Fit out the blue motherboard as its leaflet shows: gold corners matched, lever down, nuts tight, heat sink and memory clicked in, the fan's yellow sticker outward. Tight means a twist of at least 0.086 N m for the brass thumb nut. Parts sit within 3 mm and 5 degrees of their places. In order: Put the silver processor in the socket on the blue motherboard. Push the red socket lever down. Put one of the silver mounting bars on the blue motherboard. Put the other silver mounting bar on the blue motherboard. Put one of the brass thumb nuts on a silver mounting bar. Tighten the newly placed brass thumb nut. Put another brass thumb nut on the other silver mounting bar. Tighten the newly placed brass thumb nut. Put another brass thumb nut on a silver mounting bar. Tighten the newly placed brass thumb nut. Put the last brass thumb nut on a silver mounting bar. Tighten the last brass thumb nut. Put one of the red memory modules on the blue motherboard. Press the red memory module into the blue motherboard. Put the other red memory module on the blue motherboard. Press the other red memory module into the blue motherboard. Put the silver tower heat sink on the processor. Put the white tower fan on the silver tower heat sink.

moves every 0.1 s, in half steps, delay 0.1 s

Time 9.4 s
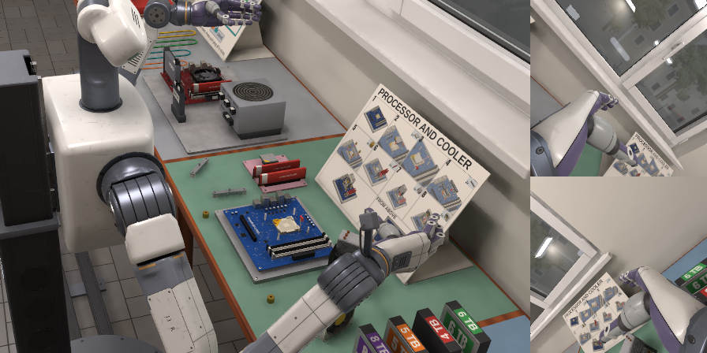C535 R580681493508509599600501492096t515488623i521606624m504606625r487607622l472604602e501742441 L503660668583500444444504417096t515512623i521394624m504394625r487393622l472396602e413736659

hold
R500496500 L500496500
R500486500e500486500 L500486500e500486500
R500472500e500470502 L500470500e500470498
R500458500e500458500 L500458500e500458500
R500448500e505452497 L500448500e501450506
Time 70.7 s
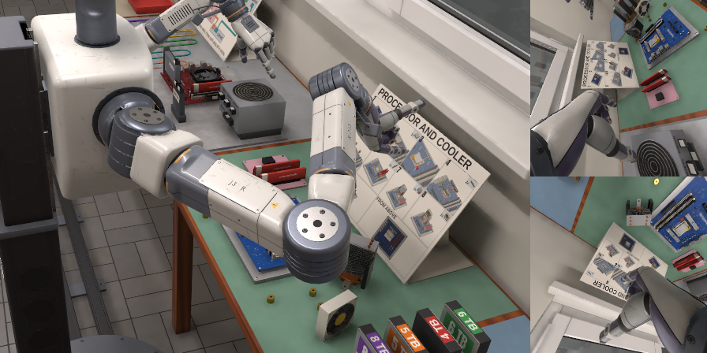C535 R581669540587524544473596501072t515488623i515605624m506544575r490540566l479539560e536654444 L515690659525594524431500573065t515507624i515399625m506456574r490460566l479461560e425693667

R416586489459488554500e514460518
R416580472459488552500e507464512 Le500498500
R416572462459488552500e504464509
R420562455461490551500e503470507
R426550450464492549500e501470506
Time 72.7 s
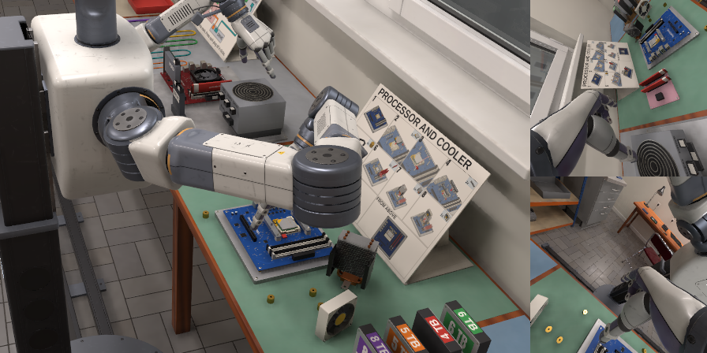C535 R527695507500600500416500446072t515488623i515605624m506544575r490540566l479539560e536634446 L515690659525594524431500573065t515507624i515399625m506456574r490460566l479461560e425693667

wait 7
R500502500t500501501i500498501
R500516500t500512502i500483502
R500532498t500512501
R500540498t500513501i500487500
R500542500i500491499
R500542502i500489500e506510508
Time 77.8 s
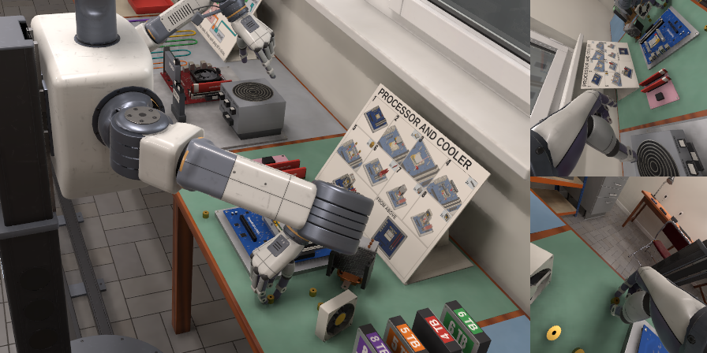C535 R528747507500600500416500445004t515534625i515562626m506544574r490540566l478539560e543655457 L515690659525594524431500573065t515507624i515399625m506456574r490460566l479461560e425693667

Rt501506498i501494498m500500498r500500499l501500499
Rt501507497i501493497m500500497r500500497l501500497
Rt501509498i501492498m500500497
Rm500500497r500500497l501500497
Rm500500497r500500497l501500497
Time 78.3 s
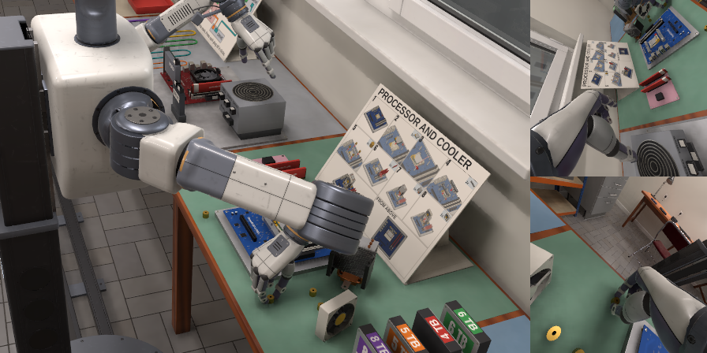C535 R528747507500600500416500445002t515535624i516560625m506544572r490540563l479539557e543655457 L515690659525594524431500573065t515507624i515399625m506456574r490460566l479461560e425693667

Rm500500497
Rm500500497r500500497l500501498
R500498500
R500488500m500500497r499501498l500501499
R500478500
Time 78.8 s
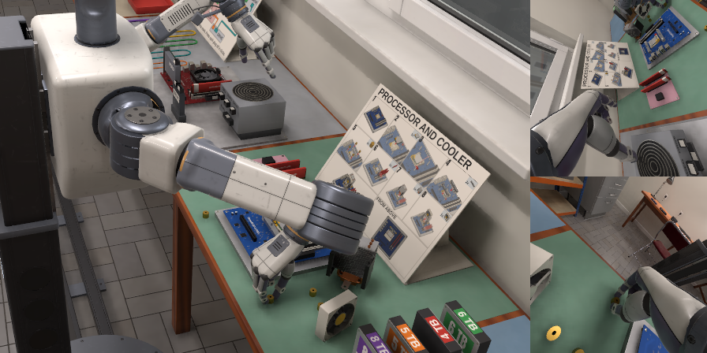C535 R528747507500600500416500445002t515535625i515561626m506544568r491540559l479540554e543655456 L515690659525594524431500573065t515507624i515399625m506456574r490460566l479461560e425693667

R500466500m500500497l500501499
R502462500r500501499l500501499
R502476500
R500490500
hold
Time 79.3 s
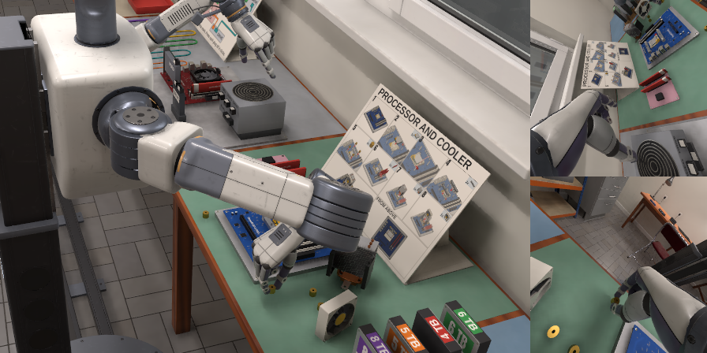C535 R528740507500600500416500445002t514535625i515561626m506544564r490542558l478541553e542652454 L515690659525594524431500573065t515507624i515399625m506456574r490460566l479461560e425693667

hold
hold
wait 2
R504486517
R507472539500498500500
R514468565500494500500
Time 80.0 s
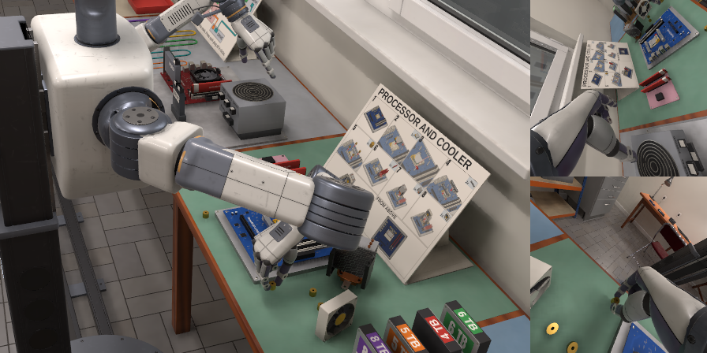C535 R528737510500600500416500445002t514535625i515561626m506544564r490542558l478541552e544651457 L515690659525594524431500573065t515507624i515399625m506456574r490460566l479461560e425693667

R517472586500492500500e530488583
R520478597500492500500
R519482601500494500500
R517488601500494500500
R519492601500492500500e511504603
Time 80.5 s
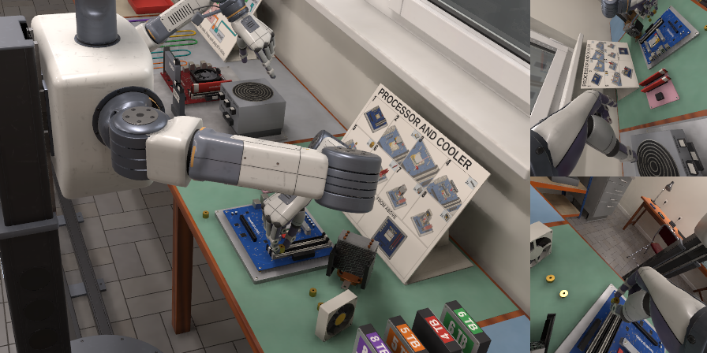C535 R533731535500600500420500440002t514536625i515561626m506544564r490542558l478541552e550651480 L515690659525594524431500573065t515507624i515399625m506456574r490460566l479461560e425693667

R519494601500492500500e504500597
R520494599500492498500e498506598 Le502502499
R521496602502492499500e491510599
R520500599502494500500e485514599
R518506597500494500500e477518597
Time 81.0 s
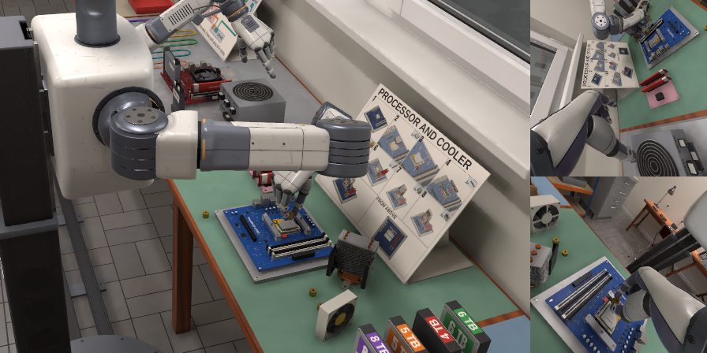C535 R539730564499600500425499434002t514536625i515561626m506544564r490542558l478541552e549653507 L515690659525594524431500573065t515507624i515399625m506456574r490460566l479461560e425693667

R518510590500492498500e472520592
R512518564e476520566
R507524532e485518538
R504518511
R502506500
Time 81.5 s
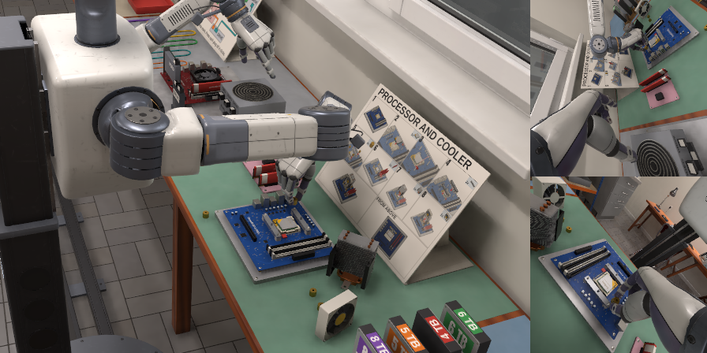C535 R541734576500600499427500432002t514536625i515561626m506544564r490542558l478541552e543658523 L515690659525594524431500573065t515507624i515399625m506456574r490460566l479461560e425693667

hold
Rt502507498r500501499
hold
hold
hold
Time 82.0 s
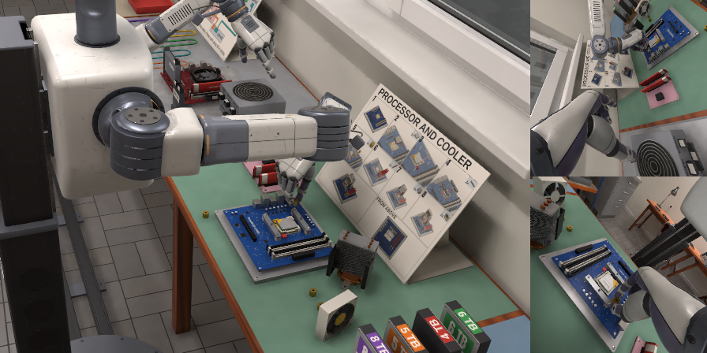C535 R541734576500600500427500432002t515535625i515560626m506544564r490542557l478541552e544658522 L515690659525594524431500573065t515507624i515399625m506456574r490460566l479461560e425693667

R502506500
R504510501500498500500
R502512500
R500512500
R500512500
